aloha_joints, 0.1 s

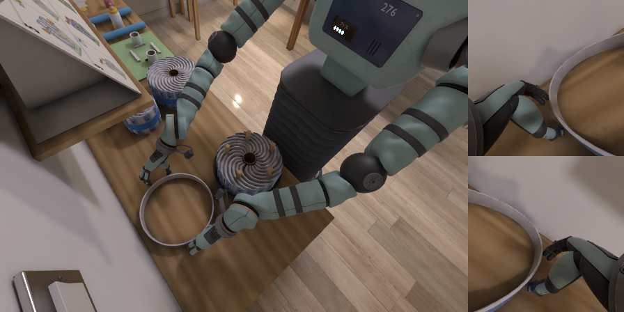R joints 49 20 -46 45 28 -34 64, 649 -157 744, 16 19 -97, 98 -11 14, 54, tips 12 6 105, 20 73 105, 6 73 105. L joints 52 12 -46 39 20 -36 71, 649 94 743, 16 -19 -97, -98 -11 -14, 54, tips 12 -6 104, 20 -72 106, 5 -73 106. Torso joints 285. Base. Camera 651 187 1424, -34 -33 -88, -78 63 6
[0.902, 0.204, -0.795, 0.676, 0.347, -0.621, 1.240, 0.67, 0.012, -0.006, 0.104, 0.020, -0.072, 0.106, 0.005, -0.073, 0.106, 0.849, 0.354, -0.802, 0.786, 0.497, -0.597, 1.116, 0.67, 0.012, 0.006, 0.105, 0.020, 0.073, 0.105, 0.006, 0.073, 0.105, 0.285, 0.000, 0.000, 0.000]

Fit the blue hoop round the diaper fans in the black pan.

[0.912, 0.184, -0.794, 0.650, 0.333, -0.616, 1.248, 0.67, 0.012, -0.006, 0.104, 0.020, -0.071, 0.105, 0.005, -0.073, 0.106, 0.855, 0.336, -0.798, 0.771, 0.480, -0.599, 1.127, 0.68, 0.012, 0.006, 0.105, 0.020, 0.073, 0.105, 0.006, 0.073, 0.105, 0.285, 0.000, 0.000, 0.000]
